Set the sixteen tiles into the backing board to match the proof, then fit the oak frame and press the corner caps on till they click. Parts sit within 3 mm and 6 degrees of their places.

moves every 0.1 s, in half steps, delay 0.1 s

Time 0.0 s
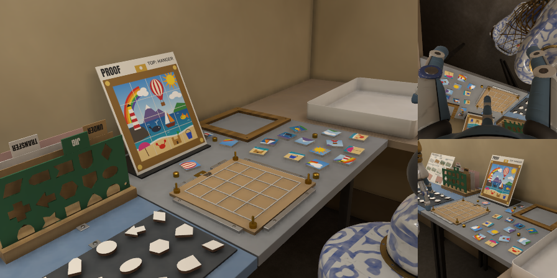C522 R632562447500600500425500434142t500418647i571541647m429541647e626499366

hold
B502496500
B508486500
B516473500
B522462500
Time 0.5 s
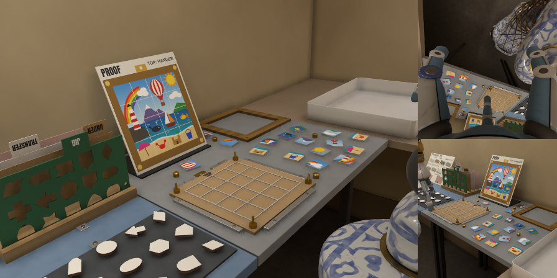C522 R633562451500600500425500434142t500418647i571541647m429541647e627499369

B526455500
B528451500
B528452499
B525457499
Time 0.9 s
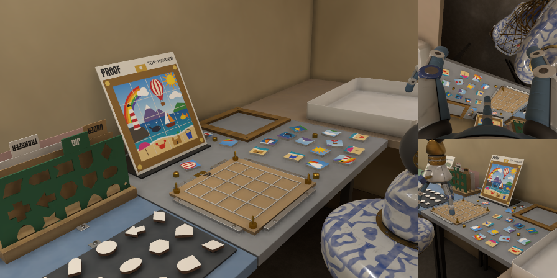C522 R641562473500600500425500434142t500418647i571541647m429541647e634499389

B520466500
B513477500
hold
hold
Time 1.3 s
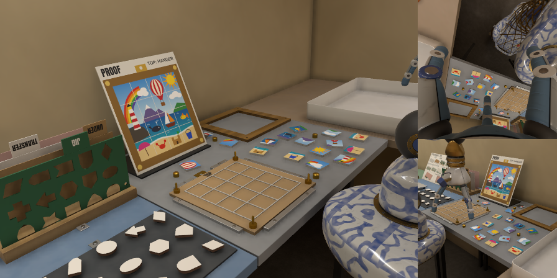C522 R645562487500600499425499434142t500418647i571541647m429541647e639499405

hold
hold
hold
hold
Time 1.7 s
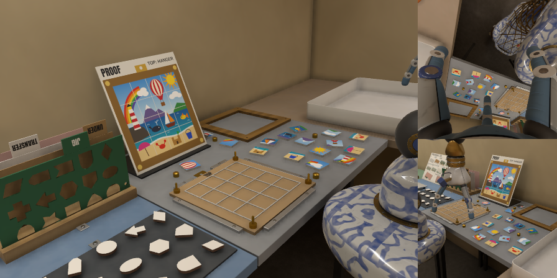C522 R645562487500600500425500434142t500418647i571541647m429541647e639499406

R484502507500498500500t500503500i497499500m503499500
R469506513500496500500t500509500i493496500m507496500
R458508518500494500500t500512500i490494500m510494500
R455508521500492500500t500511500i491494500m509494500
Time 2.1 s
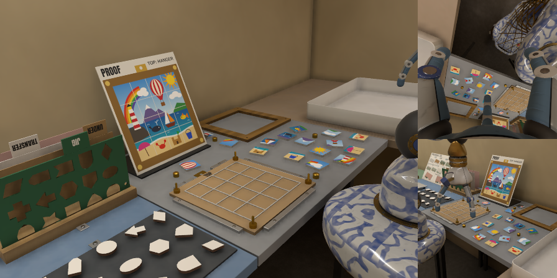C522 R641563488500600500426500433136t500424647i566538647m434538647e639498407

R450508523500490500500t500508500i491495500m509495500
R450508523502492501500t500506500i491495500m509495500
R450508523502492501500t500505500i491495500m509495500
R450508523499490502500t500505500i491495500m509495500
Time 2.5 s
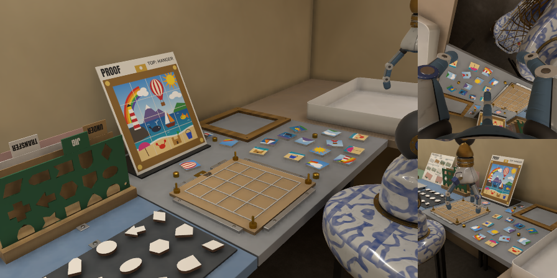C522 R630565493500600500430500428111t500435647i555532647m445532647e636496412

R450510523499490502500t500506500i491495500m509495500
R451510521502490501500t500507500i490494500m509494500
R451510521502490501500t500508500i490494500m510494500
R451508521500490500500t500508500i490494500m510494500
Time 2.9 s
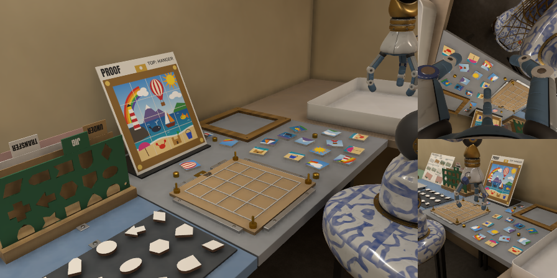C522 R620567498500600500436500423090t500442647i544525647m456525647e632494418

R450508523500488500500t500508500i491495500m509495500
R451510521501488503500t500508500i495497500m505498500
R452510522501490503500t500509500i497498500m504498500
R452510524502488501500t500503499i498499499m502499499
